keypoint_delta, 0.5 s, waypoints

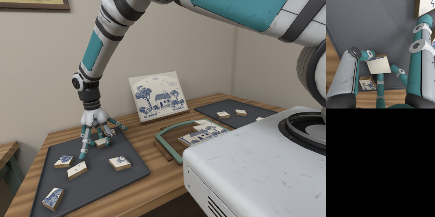R -286 321 548, 0 100 0, -87 0 49, 52, tips 0 -34 146, 108 -35 134, 20 27 146, -20 27 146, -110 -36 131. Base. Camera 341, -3 34 94, 100 9 0

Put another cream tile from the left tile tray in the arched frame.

R510471501486499507512499493t500505499i492503506m497497499r504496499l512504509 B500499500
